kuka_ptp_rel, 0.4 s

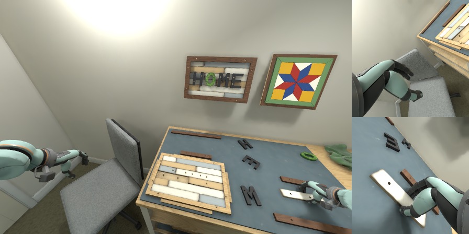R joints -5 55 15 83 76 -60 9, 400 -595 22, 2 0 -100, 98 -18 2, 30, tips 13 16 104, 18 58 105, 3 58 105. L joints 86 110 -96 129 81 -42 52, 412 369 208, 0 1 -100, -98 18 0, 41, tips 13 -12 105, 18 -66 105, 3 -66 106. Torso joints 273. Base. Head 0 27. Camera 134 -1 622, 84 0 -54, 0 -100 0

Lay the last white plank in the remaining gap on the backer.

R: PTP_REL {A1 -0.64, A2 1.07, A3 0.55, A4 1.54, A5 0.66, A6 -1.08, A7 1.63}
R: GRIP(14.6)
R: SET_index({index_x 0.3, index_y -0.5, index_z -0.6})
L: GRIP(41.8)
